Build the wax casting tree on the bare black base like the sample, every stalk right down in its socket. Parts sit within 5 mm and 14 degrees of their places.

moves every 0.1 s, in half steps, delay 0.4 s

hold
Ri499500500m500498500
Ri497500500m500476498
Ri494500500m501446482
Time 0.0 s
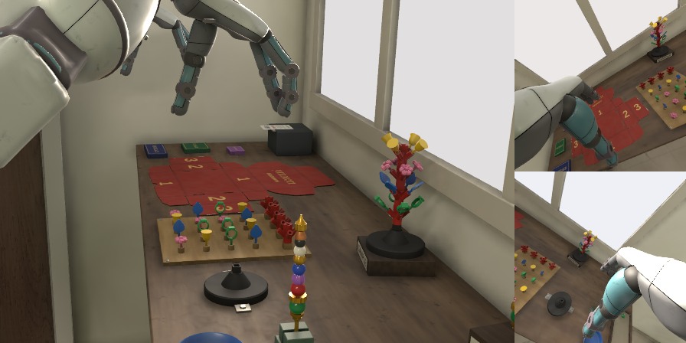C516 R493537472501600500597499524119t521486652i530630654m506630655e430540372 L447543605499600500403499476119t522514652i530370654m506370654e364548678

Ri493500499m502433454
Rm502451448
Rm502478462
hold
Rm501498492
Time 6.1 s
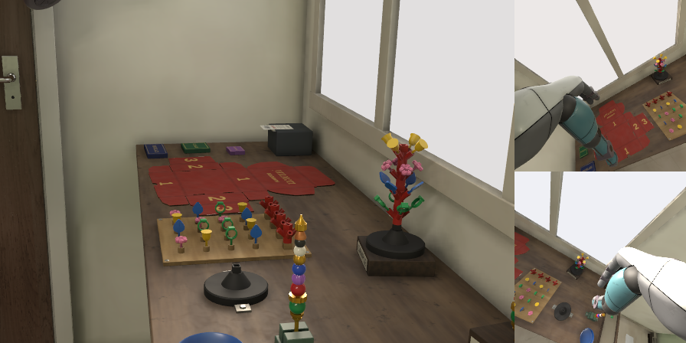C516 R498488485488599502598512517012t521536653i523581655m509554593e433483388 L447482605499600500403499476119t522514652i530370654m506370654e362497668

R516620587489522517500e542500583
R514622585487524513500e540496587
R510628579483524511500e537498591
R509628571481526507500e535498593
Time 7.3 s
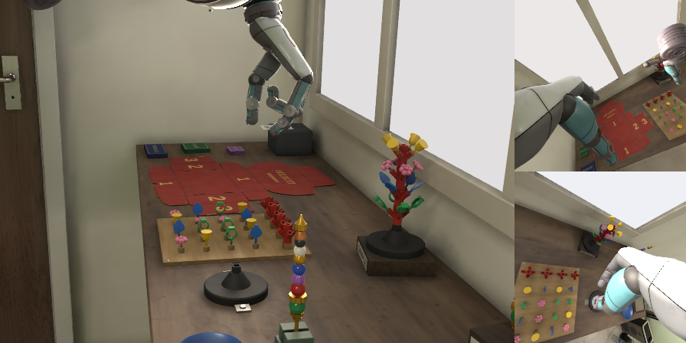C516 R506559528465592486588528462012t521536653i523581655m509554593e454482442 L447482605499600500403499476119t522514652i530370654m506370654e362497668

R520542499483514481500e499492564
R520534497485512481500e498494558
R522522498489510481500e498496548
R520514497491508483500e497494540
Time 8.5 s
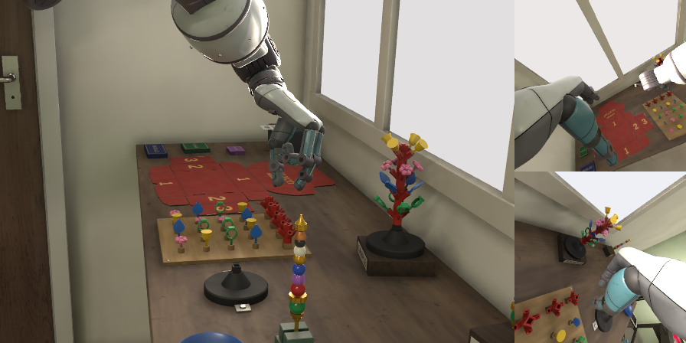C516 R517580529486594468578490438012t521536653i523581655m509554593e455479472 L447482605499600500403499476119t522514652i530370654m506370654e362497668

R500520500
R500536502e500536502
R502548504e498554498
R502558500500498498500e498556502
R500560500
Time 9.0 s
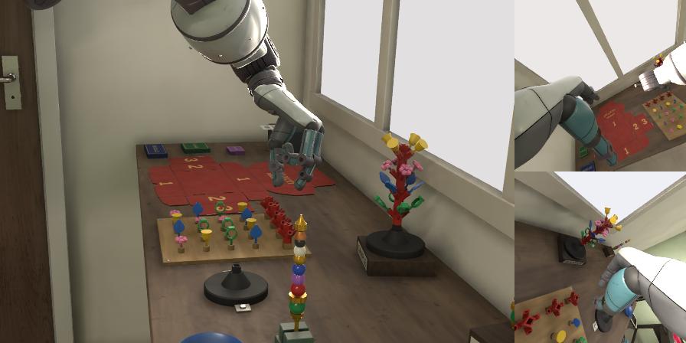C516 R517582529487594468578490438012t521536653i523581655m509554593e455480473 L447482605499600500403499476119t522514652i530370654m506370654e362497668

R500552500
R498546500
R500532500
R500520500
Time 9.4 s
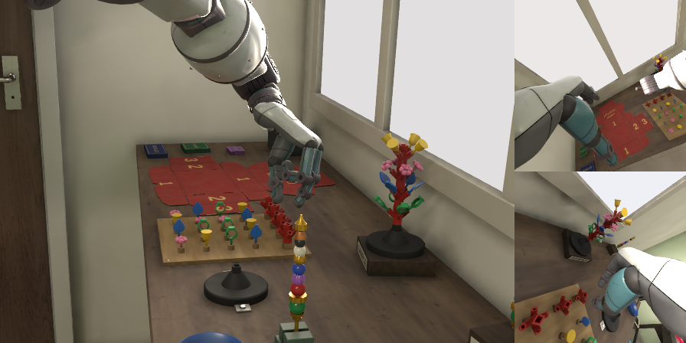C516 R517592529487594468579490439012t521536653i523581655m509554593e454490473 L447482605499600500403499476119t522514652i530370654m506370654e362497668

R502508500
hold
R500500500
hold
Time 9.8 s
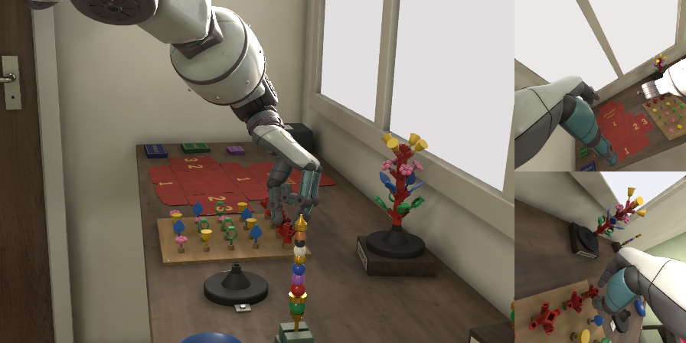C516 R517600529487594468579490439012t521536653i523581655m509554593e453495475 L447482605499600500403499476119t522514652i530370654m506370654e362497668

Rt500502500i500499500
Rt500506500i500495500
R500500500
Rt500505500i501495500
Rt500505500i501495500
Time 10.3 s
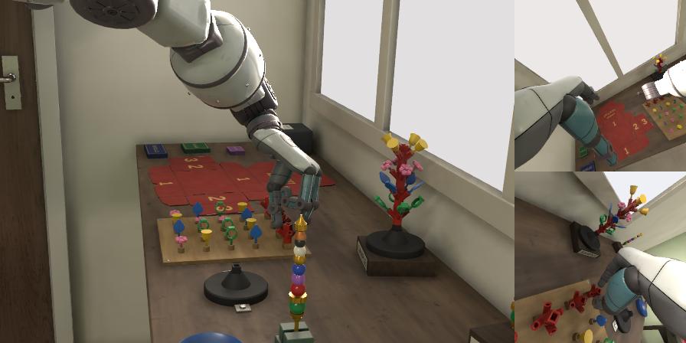C516 R517601529487594468579490439011t521536653i523581655m509554593e453496475 L447482605499600500403499476119t522514652i530370654m506370654e362497668

Ri501495500
Rt500505500i500495500
Rt500502499i500498499
Rt501506498i501495498m500500498
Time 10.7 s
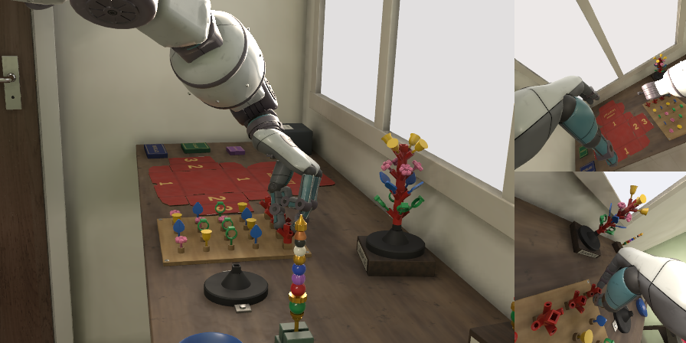C516 R517601529488594468579490439002t521542653i524575655m509554593e453496475 L447482605499600500403499476119t522514652i530370654m506370654e362497668

Rt501510497i501490497m500499496
R500498500t501512496i502488496
R500490500m500500496
R500478498t501512496i502488496m500500496
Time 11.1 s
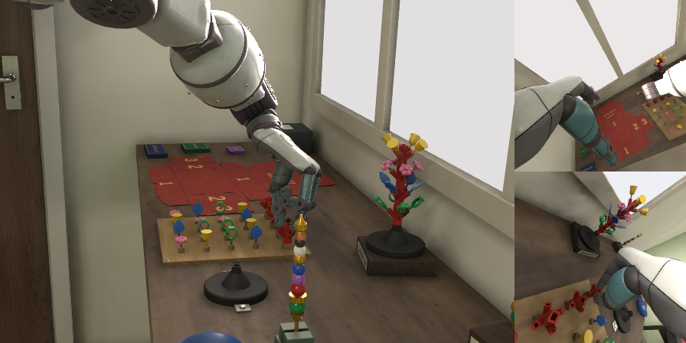C516 R517601529487594468579490439000t521543653i524573655m509554593e453496475 L447482605499600500403499476119t522514652i530370654m506370654e362497668

R495462492m500500496
R488454479m500500496
R476458452
R463466427m500500496
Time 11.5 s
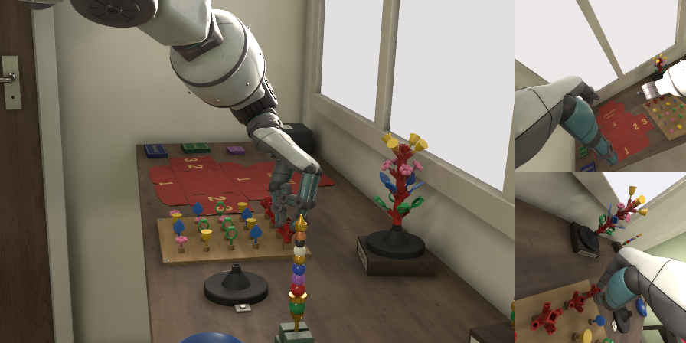C516 R517599529488594468579490439000t521544653i524573655m509554588e454494475 L447482605499600500403499476119t522514652i530370654m506370654e362497668

R455474408
R451476404m500500497
R449482404m500501497
R451486408
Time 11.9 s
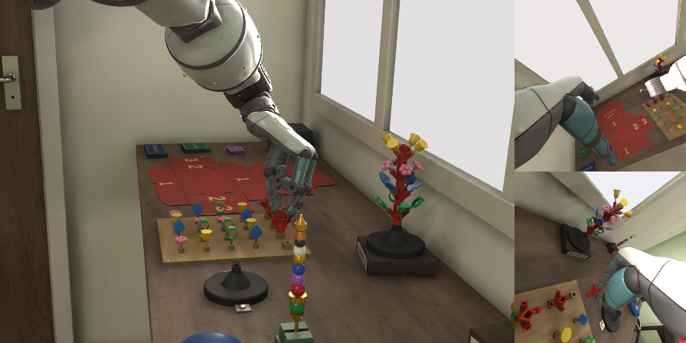C516 R512591520488594468579489439000t521545653i524573655m509554583e455486462 L447482605500600500403499476119t522514652i530370654m506370654e362497668

R458490419
R465494429
R470500444
R477504456
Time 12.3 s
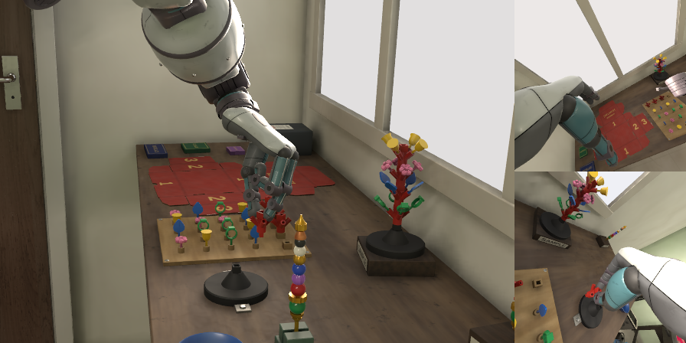C516 R502586501489594468579489439000t521545653i524573655m509555579e454479441 L447482605500600500403499476119t522514652i530370654m506370654e362497668

R488510475
R495514490
R498512500
hold
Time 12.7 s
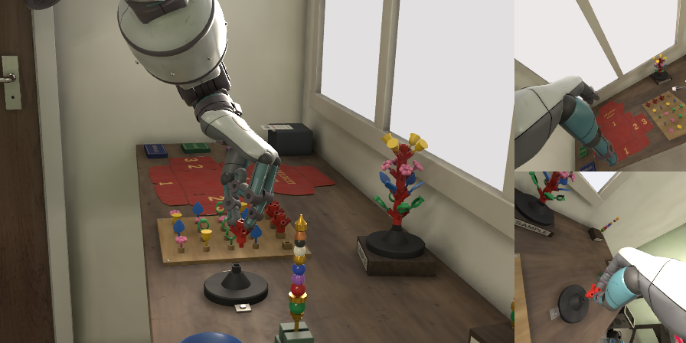C516 R496586488488594468579490439000t521545653i524573655m509555579e452476429 L447482605499600500403499476119t522514652i530370654m506370654e362497668

hold
hold
hold
R500504500
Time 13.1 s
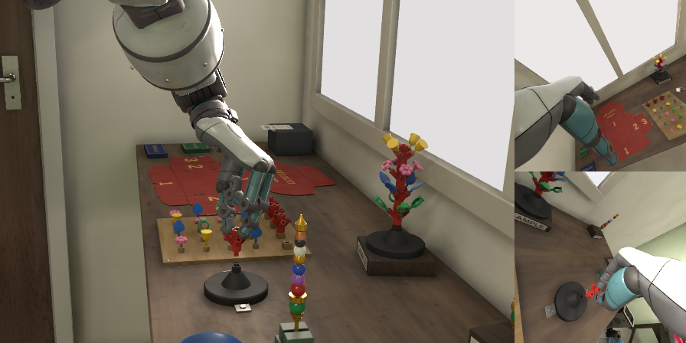C516 R495588487488594468579490439000t521545653i524573655m509555579e452477428 L447482605499600500403499476119t522514652i530370654m506370654e362497668

R502510500498502500500
R502512500496502502500
R502512500496502502500
R500510500498502500500 L500500500
R498512500
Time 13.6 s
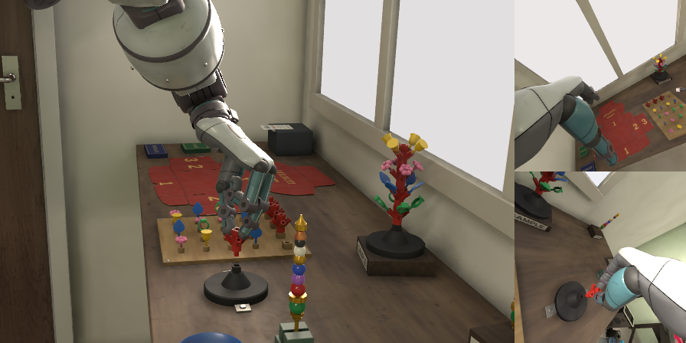C516 R495589487487594468578489439000t521545653i524573655m509555579e452478429 L447482605500600500403499476119t522514652i530370654m506370654e362497668

R500510500
R500508500
R500506500
R500506500
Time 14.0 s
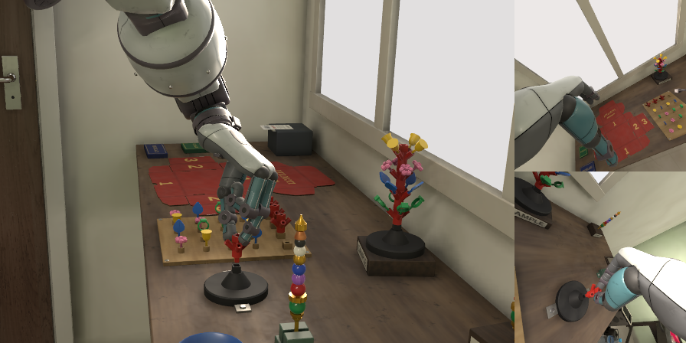C516 R495591487486593466577489438000t521545653i524573655m509555579e452480431 L447482605499600500403499476119t522514652i530370654m506370654e362497668

R500506500
R500508500
R500510500
R500510500
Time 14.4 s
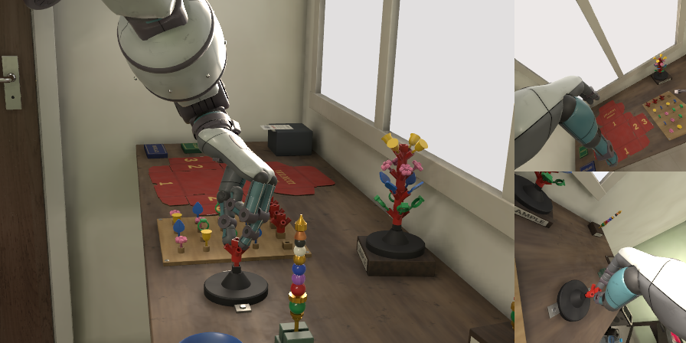C516 R495593487487593466578489438000t521545653i524573655m509555579e452481431 L447482605499600500403499476119t522514652i530370654m506370654e362497668

hold
hold
hold
Rt501506498i501494498m500501500
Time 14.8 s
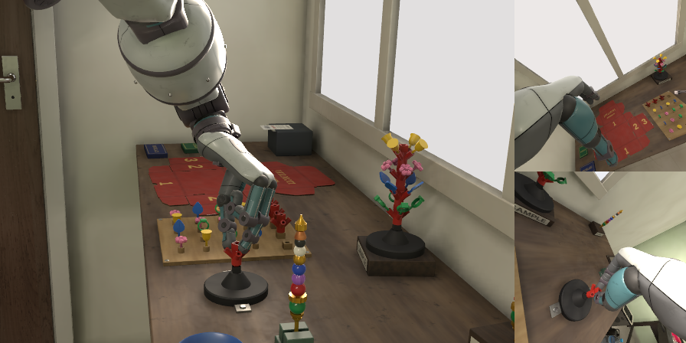C516 R495594487487593466578489438000t521545653i524573655m509555579e453482432 L447482605499600500403499476119t522514652i530370654m506370654e362497668

Rt499500500i500499500m500501500
Rt500499500i500501500m500499500
Ri500501500m500499500
Rt501499500i500501500
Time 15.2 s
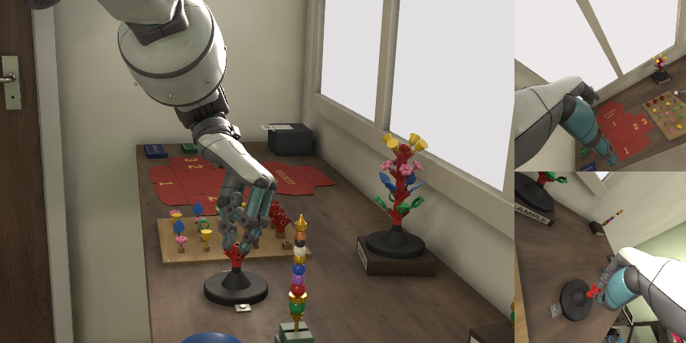C516 R495595487487593466578489438000t521545653i524573655m509555579e453482432 L447482605499600500403499476119t522514652i530370654m506370654e362497668

Ri500501500
Rt500495500i499505500m500500501
Rt500492500i499507500m500500502
Rt500491500i499505500m500499508
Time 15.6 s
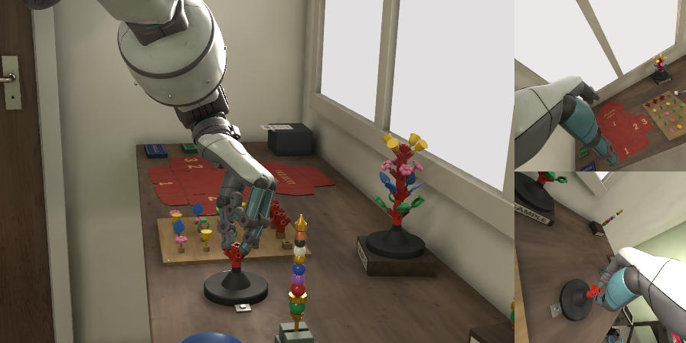C516 R495595487487593466578489438001t521543653i524574655m509554579e453482432 L447482605499600500403499476119t522514652i530370654m506370654e362497668

Rt501495500m500500506
Rt501499500
Rm500500503
R500496500t500501500m500500503
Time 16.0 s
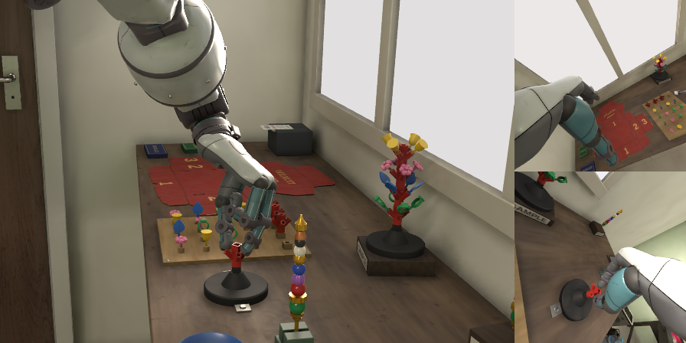C516 R495595487487593466578489438011t521536653i523580655m509554582e453482432 L447482605499600500403499476119t522514652i530370654m506370654e362497668

R500486500
R500474506500504500500m500500503
R499464520500514500500
R499468540500524500500m499500503
R498482558500532500500m499500503
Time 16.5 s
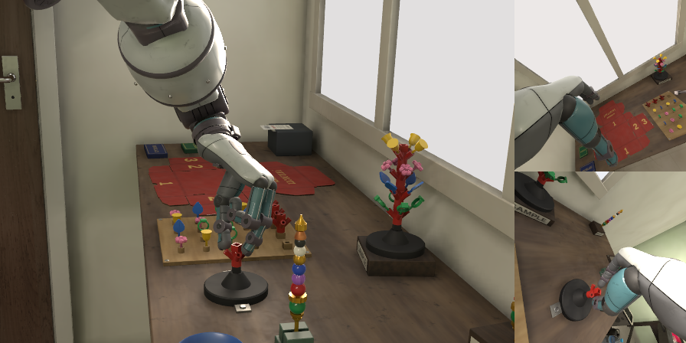C516 R495594487487593466578489438012t522535653i523581655m509554588e452481431 L447482605499600500403499476119t522514652i530370654m506370654e362497668

R495496568500536500500m500501502
R495502572500538500500
R495504572500540500500e508528581
R495506572500540498500e505512591
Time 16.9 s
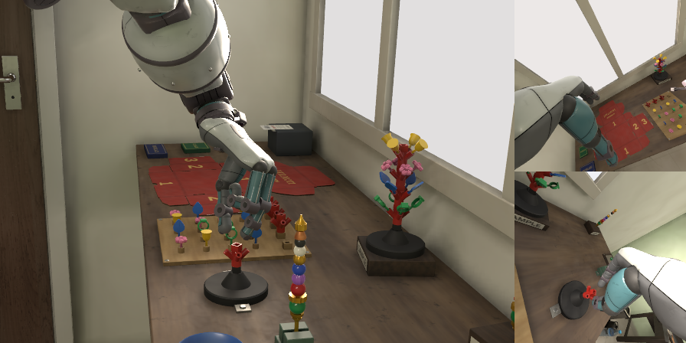C516 R495588492483593468569489429012t521535653i523581655m509554591e454481438 L447481605500600500403500476119t522514652i530370654m506370654e362497668

R495510572500538498500e501510592
R495512572500538498500e498516586
R493524564500536500500e494520584
R496534554500536500500e492528576
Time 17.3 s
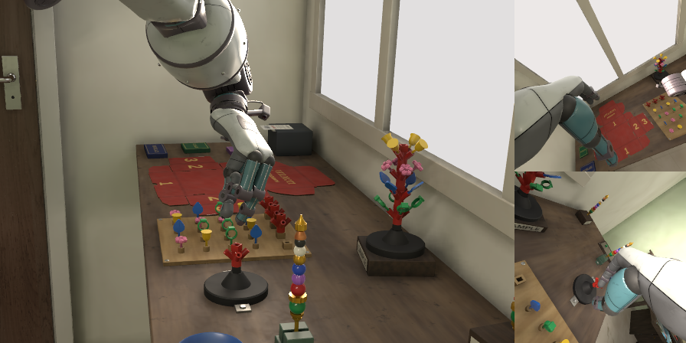C516 R493588508475594475547489412012t521535653i523581655m509554593e455486455 L447482605499600500403499476119t522514652i530370654m506370654e362497668

R499538538500528498500
R499548516500514500500
R500540502502504500500
R502528500
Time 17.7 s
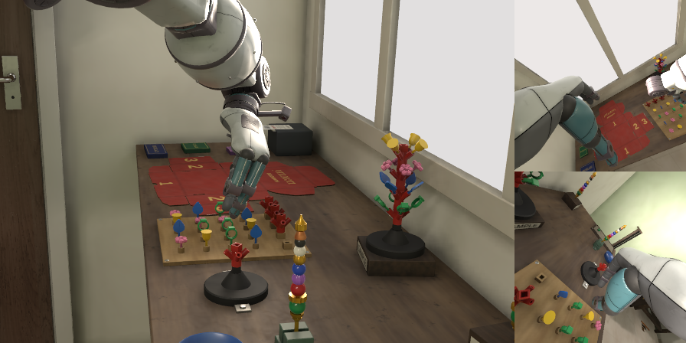C516 R492592522470594483521489403012t521535653i523581655m509554593e454490472 L447482605499600500403499476119t522514652i530370654m506370654e362497668

R500518500500500498500
hold
hold
hold
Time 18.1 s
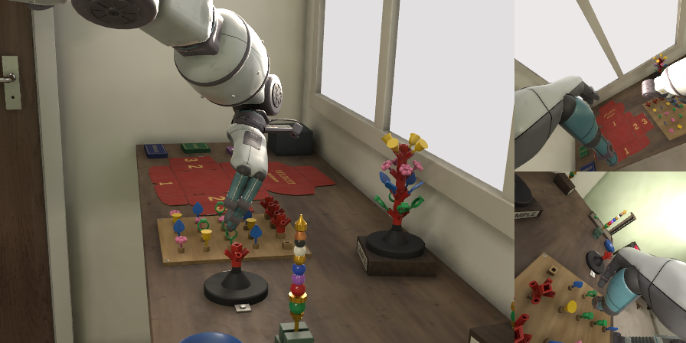C516 R492601526468594486511489401012t521535653i523581655m509554593e453497477 L447482605499600500403499476119t522514652i530370654m506370654e362497668

hold
Rt500503500i501495500
Rt500504500i501494500
Rt500504500i501494500
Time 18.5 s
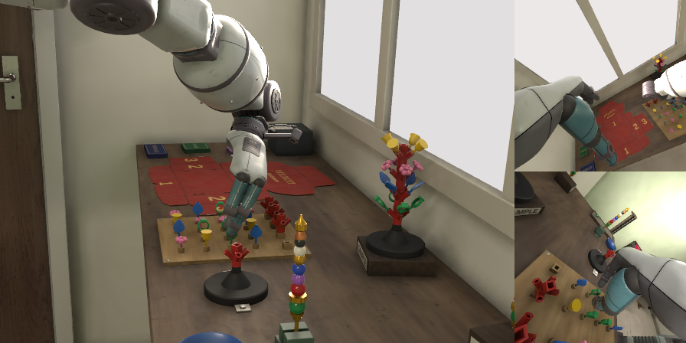C516 R492602526469594486511489401012t521535653i523581655m509554593e453498477 L447482605500600500403499476119t522514652i530370654m506370654e362497668

Rt500504500i501494500
Rt500504500i501494500
Rt500504500i501494500
Rt499504500i500494500
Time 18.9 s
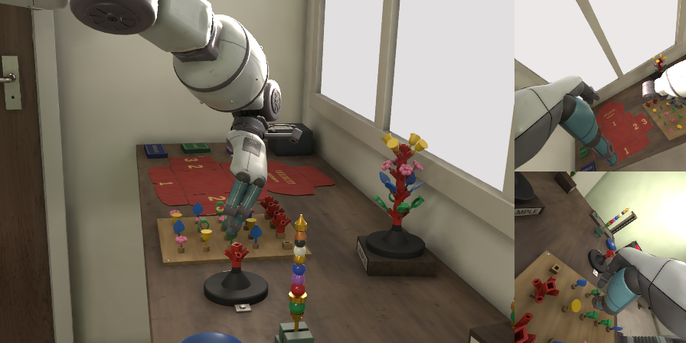C516 R492602526469594486511489401007t522538653i524576655m509554593e453498477 L447482605499600500403499476119t522514652i530370654m506370654e362497668

Rt500499500i500496500
Rt500504499i500495498m500500499
Rt501508497i501491496m500500496
Rt502513496i502489495
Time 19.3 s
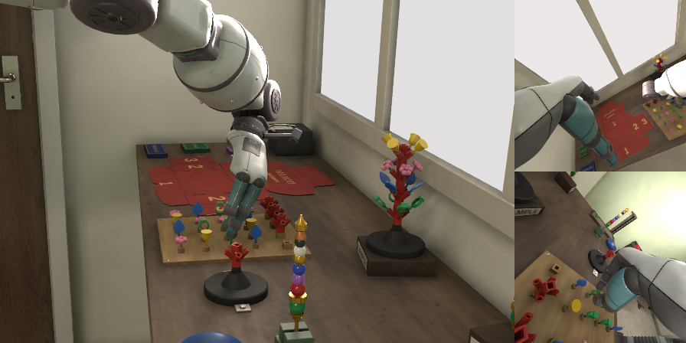C516 R492602526469594486511489401000t522542653i525570656m509555593e453498477 L447482605499600500403499476119t522514652i530370654m506370654e362497668

Ri502490496m500500496
R500494500i502489496m500500496
R500484500m500500496
R500468500504500500500t501511497m500500496
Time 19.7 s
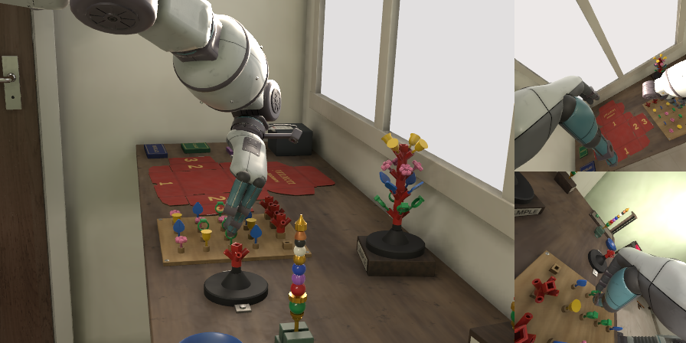C516 R492602526469594486511489401000t521542653i525568655m509555590e453498477 L447482605499600500403499476119t522514652i530370654m506370654e362497668

R500454498508500503500
R500434496514500503500m500500496
R500416496520500505500
R501404490524500506500t502511497m500500496
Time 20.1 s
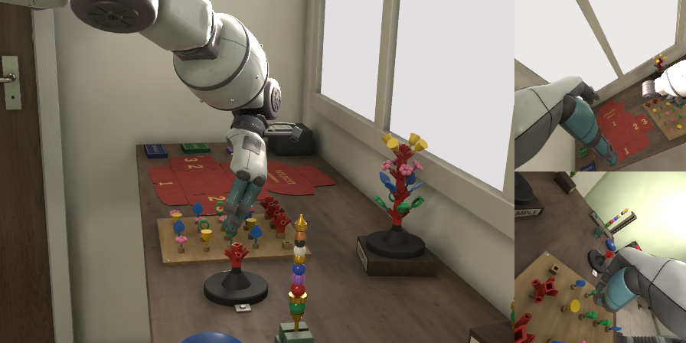C516 R492600526469594486511489401000t521543653i525568655m509555585e454495476 L447482605499600500403499476119t522514652i530370654m506370654e362497668

R503398482527502508500
R505410460527502508500
R511436429527500508500e491458377
R513472405529500508500e484478366
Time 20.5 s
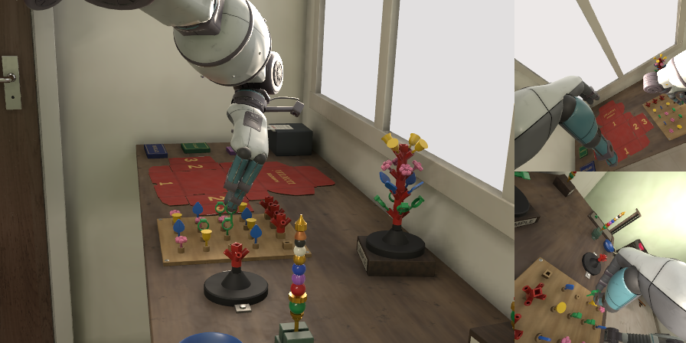C516 R491585526467594497512500401000t521543653i525568655m509555581e455484463 L447482605500600500403499476119t522514652i530370654m506370654e362497668

R516504393529500508500
R516526391528500506500
R514542393528502506500
R513546401528502506500
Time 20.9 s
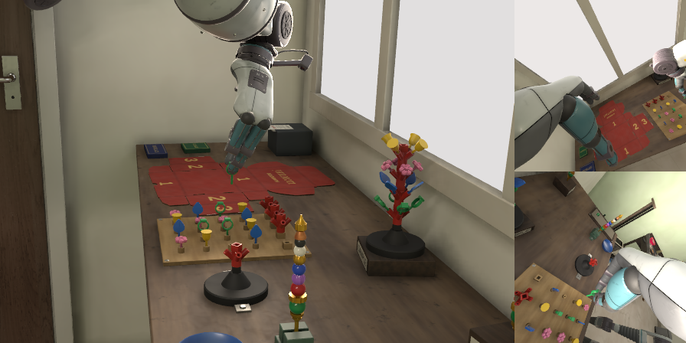C516 R493569516463592515511520403000t521543653i525568655m509555579e454476439 L447482605500600499403499476119t522514652i530370654m506370654e362497668

R513546405526500506500
R511544413524500504500e464526421
R510540423522500504500e467520433
R509534436518500503500
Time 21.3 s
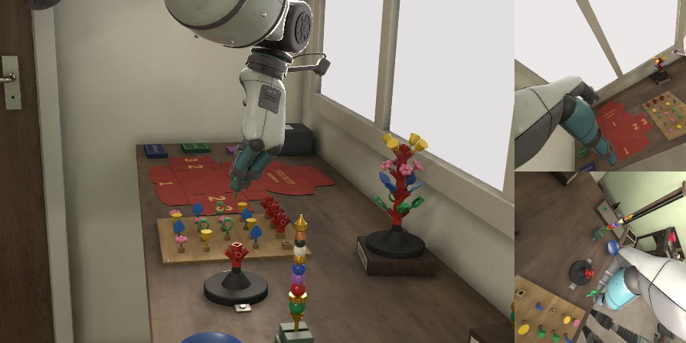C516 R496575494459585533509540409000t521543653i525568655m509555579e447482414 L447482605500600500403499476119t522514652i530370654m506370654e362497668

R506530450514500503500
R506520468510502501500
R501518488
R498514500502500500500
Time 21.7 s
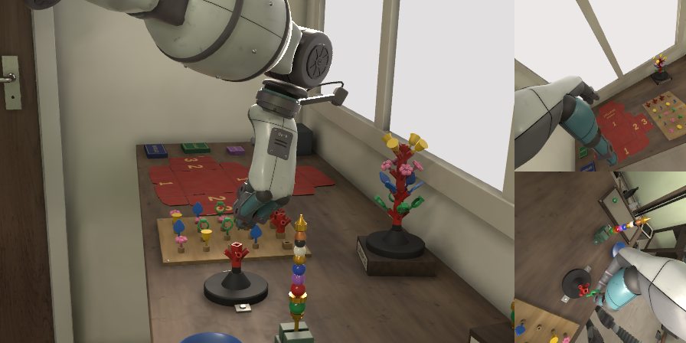C516 R498583477455577546508555417000t521543653i525568655m509555579e440487400 L447482605500600500403500476119t522514652i530370654m506370654e362497668

hold
hold
hold
R500500500
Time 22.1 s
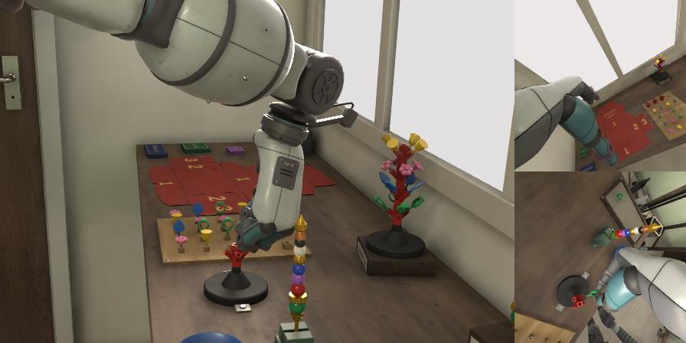C516 R498588472455573551507560420000t521543653i525568655m509555579e439489397 L447482605499600500403499476119t522514652i530370654m506370654e362497668

R500500502498500500500
R502502504496498502500t503511497m500501499
R501506508496496502500
R499508508
R500508506
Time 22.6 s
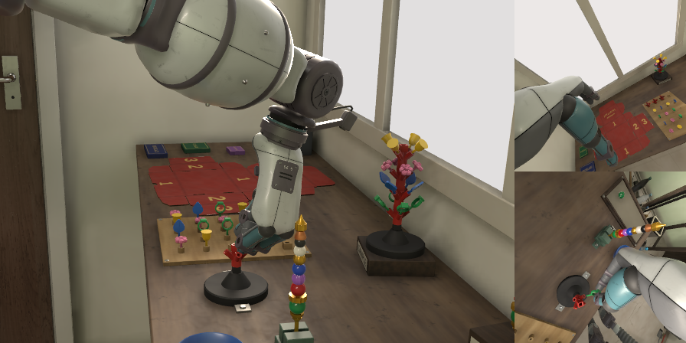C516 R498588472455573551507560420000t521543653i525568655m509555579e439489397 L447482605499600500403499476119t522514652i530370654m506370654e362497668

R500506504
R500504504
R498504504
R498504504
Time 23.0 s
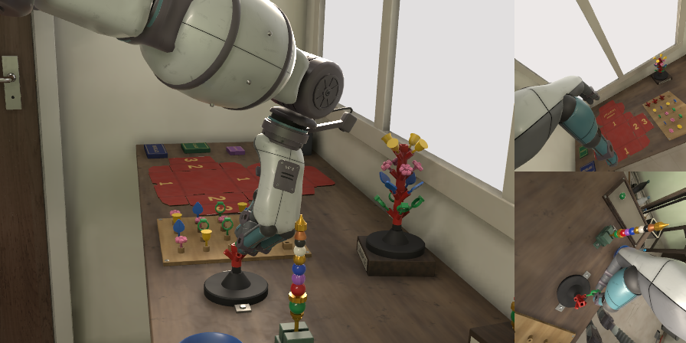C516 R498589474453574549508558419000t522543653i525568655m509556578e440490399 L447482605499600500403499476119t522514652i530370654m506370654e362497668

R498506506
R500508506
R500508506
R500506506
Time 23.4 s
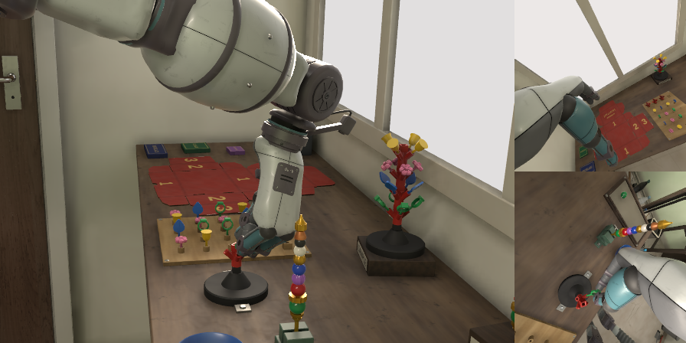C516 R498590474453574549508558419000t522543653i525568655m509556578e440491400 L447482605500600500403499476119t522514652i530370654m506370654e362497668

hold
hold
hold
Rt501506499i501495499
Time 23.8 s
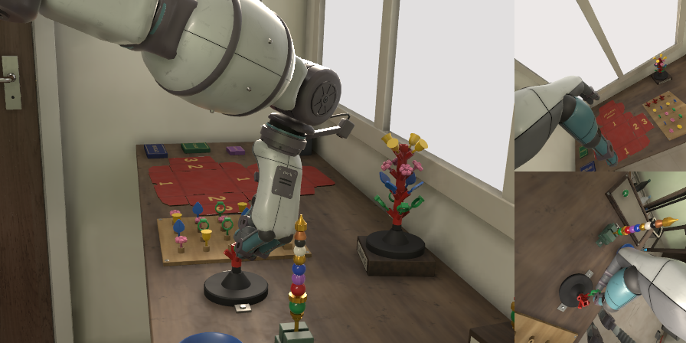C516 R498592475453574549508558419000t522543653i525568655m509556578e441491401 L447482605499600500403499476119t522514652i530370654m506370654e362497668

Rt499500500i500499500
Rt500499500i500500499
Rt500499500i500500499
Rt501499500i500501500
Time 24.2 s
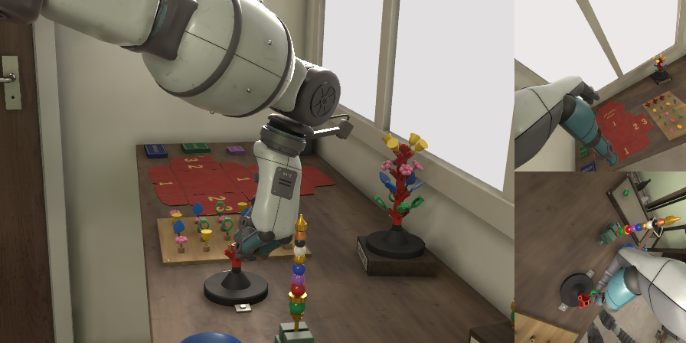C516 R498592476453574549508558419000t522543653i525568655m509556578e441491401 L447482605499600500403499476119t522514652i530370654m506370654e362497668

Ri500501500
Rt500495500i499505500m500500501
Rt500494500i499509500m500500502
Ri499508500m500499508
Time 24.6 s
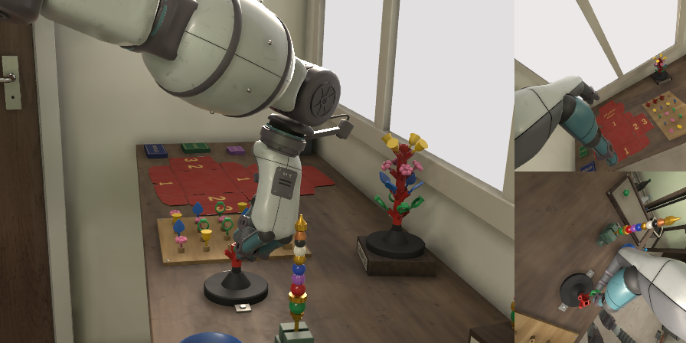C516 R498592476453574549508558419001t521541653i525569655m509556578e441491401 L447482605499600500403499476119t522514652i530370654m506370654e362497668

Rt500498500m500497508
Rt500501500m500499509
Rt500502500m500501505
R500496496m499502505
